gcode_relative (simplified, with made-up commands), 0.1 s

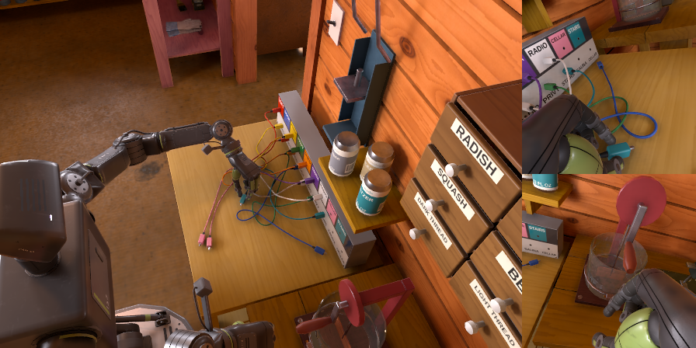R 395 -213 255, 9 36 -93, 97 -24 0, 12, tips 15 28 125, 15 65 125, 6 44 74, -10 41 66, -22 39 59. L 505 282 25, -16 -37 -92, -66 73 -18, 6, tips 15 -31 124, 15 -61 125, 6 -44 74, -10 -40 66, -21 -39 59. Base. Camera 321 -485 1125, 19 59 -78, 96 -29 1

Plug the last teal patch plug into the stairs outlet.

T1 G91 G1 X0.0 Y0.0 Z0.0 A0.0 B0.0 C0.0 S11.9
T2 G91 G1 X0.5 Y-0.8 Z2.1 A0.0 B0.0 C0.0 S1.7
T2 M100 (index) 0.0 1.3 0.1
